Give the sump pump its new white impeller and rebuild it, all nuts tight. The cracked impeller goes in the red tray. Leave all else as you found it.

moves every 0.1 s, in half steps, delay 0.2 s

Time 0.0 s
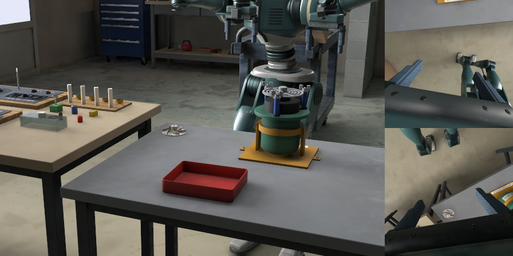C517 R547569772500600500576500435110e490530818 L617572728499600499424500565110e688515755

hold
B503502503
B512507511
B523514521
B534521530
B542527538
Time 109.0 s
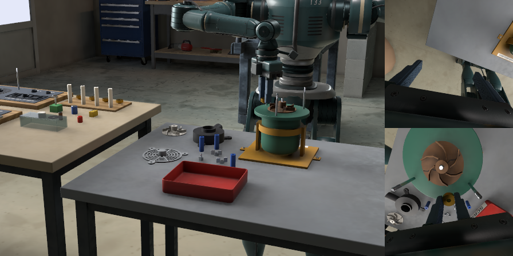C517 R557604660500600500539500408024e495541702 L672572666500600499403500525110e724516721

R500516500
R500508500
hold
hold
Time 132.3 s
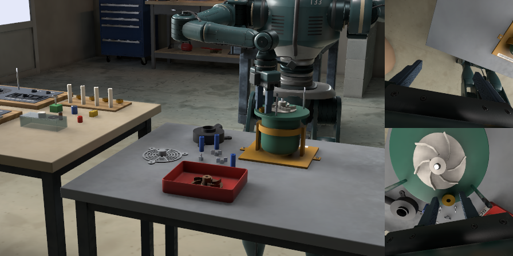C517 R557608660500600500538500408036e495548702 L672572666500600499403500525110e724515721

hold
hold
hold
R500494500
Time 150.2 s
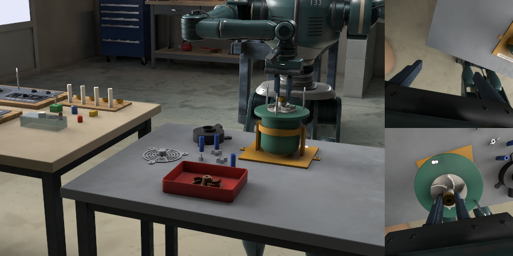C517 R572601666500600500426500568024e503548696 L672572666500600499403500525110e724515721

R500500500500612500500
R500500500500586500500
R500500500500542500500
hold
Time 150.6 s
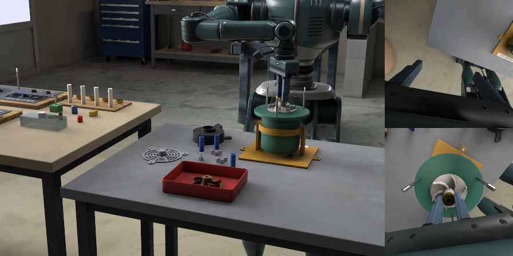C517 R572601666500600500494500600024e503550697 L672572666500600499403500525110e724515721

hold
R500500500500500500511
hold
hold
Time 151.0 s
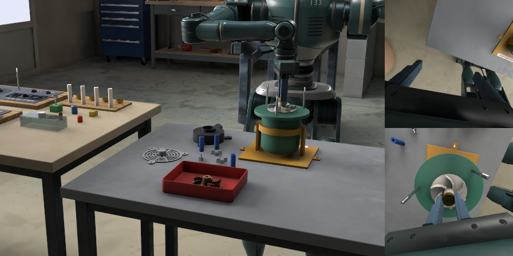C517 R572601666500600500499500600024e503550697 L672572666500600499403500525110e724515721

hold
R500500500500492500500
R500500500500452500500
R500500500500410500500
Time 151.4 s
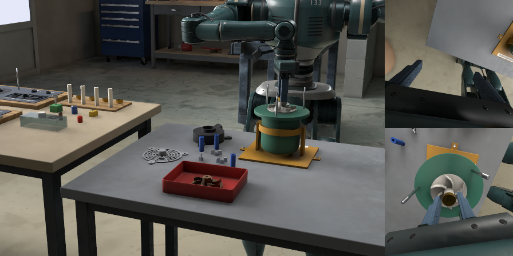C517 R572601666500600500497500600035e503550697 L672572666500600499403500525110e724515721

R500500500500390500500
R500500500500386500500
R500500500500386500500
R500500500500388500500
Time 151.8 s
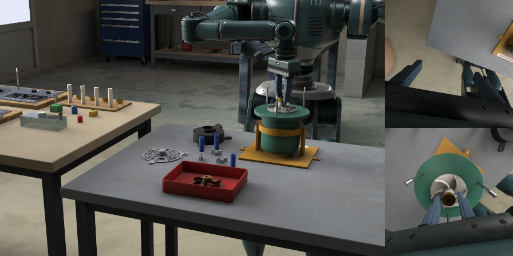C517 R572601666500600500429500571035e503549696 L672572666500600499403500525110e724515721

R500500500500388500500e504488498
R500500500500386500500
R500500500500386500500
R500500500500386500500
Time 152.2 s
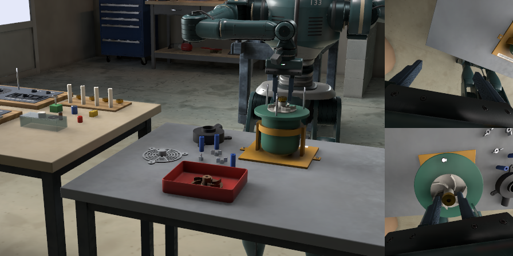C517 R572601666500600500400500493035e503547696 L672572666500600499403500525110e724515721

R500500500500388500500
R500500500500388500500
R500500500500386500500
R500500500502386500500
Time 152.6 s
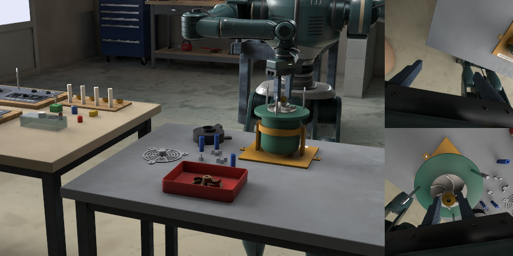C517 R572601666500600500440500420035e503546696 L672572666500600499403500525110e724515721

R500500500502386500500
R500500500500386500500
R500500500500388500500
R500500500500388500500
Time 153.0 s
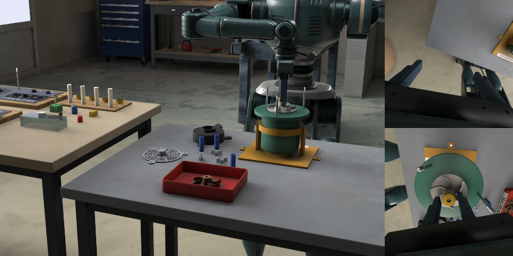C517 R572601666500600500511500401035e503546696 L672572666500600499403500525110e724515721

R500500500500388500500
R500498500500386500500
R500498500500386500500
R500500500502394500500
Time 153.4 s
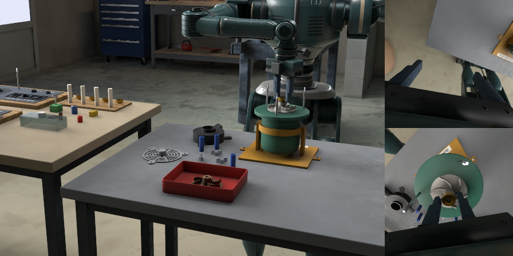C517 R572601666500600500588500452035e503545696 L672572666500600499403500525110e724515721

R500500500502434500500
hold
R500500500
R500500500500500500500
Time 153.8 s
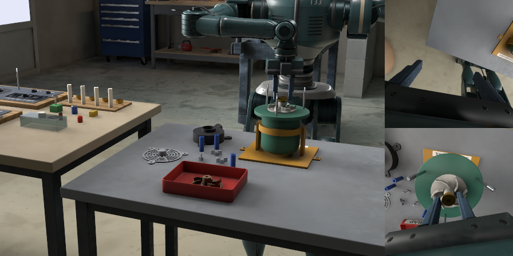C517 R572601666500600500600500501035e503545696 L672572666500600499403500525110e724515721

hold
R500500500500500500465
hold
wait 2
R500500500500508500500
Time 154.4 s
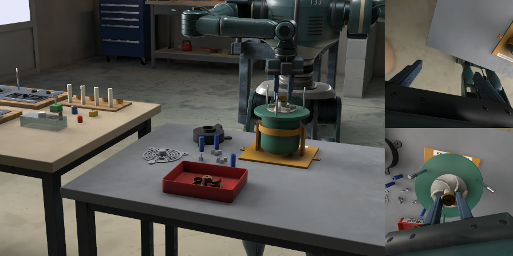C517 R572601666500600500600500501025e503545696 L672572666500600499403500525110e724515721

R500500500498550500500
R500500500498594500500
R500500500500612500500
R500500500500616500500e500500500
